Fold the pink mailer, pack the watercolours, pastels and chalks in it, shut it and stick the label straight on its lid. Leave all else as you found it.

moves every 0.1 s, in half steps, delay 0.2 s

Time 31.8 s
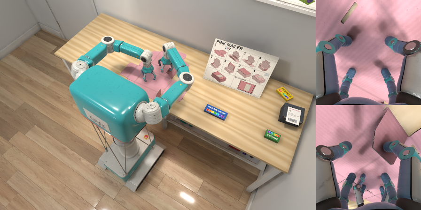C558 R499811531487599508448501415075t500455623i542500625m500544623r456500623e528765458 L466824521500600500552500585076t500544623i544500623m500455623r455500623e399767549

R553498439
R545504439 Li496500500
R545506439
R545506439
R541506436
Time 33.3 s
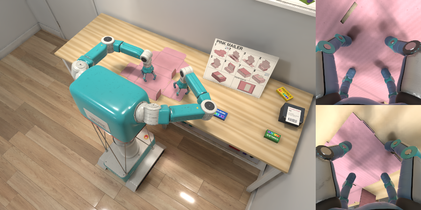C558 R523821484487599509448500415075t500455623i544500624m500544623r456500623e554771411 L466824521500600499552500585076t500544623i545500623m500455623r455500623e399767548

hold
hold
Ri501500501
Ri502500501
R499506502
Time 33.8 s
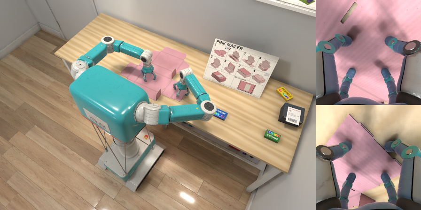C558 R523824484488599508448501415075t500455623i543500623m500544623r456500623e554773411 L466824521500600500552500585076t500544623i545500623m500455623r455500623e399767548

R489504507 Li495500501
R482502511i502500501
R479502512
R482502511i496500501
Ri494500501
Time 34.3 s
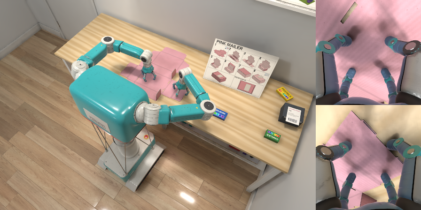C558 R522824485488599508448501415075t500455623i549500623m500544623r456500623e554773412 L466824521500600500552500585076t500544623i545500623m500455623r455500623e399767549

R496502501i491500501 Lr504500501
R497500501i489500501
R497494501i487500501
R495488503i487500500
R494484505i488500499
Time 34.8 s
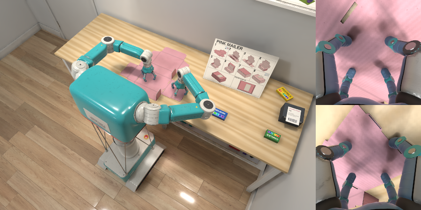C558 R520824486488599508448501415075t500456623i551500623m500544623r456500623e553773414 L466824521500600500552500585076t500544623i545500623m500455623r455500623e399767549

R492480504i487500499
R492478506i486500499
R489476507i484500498
R486474510i483500498
R482472511i482500498
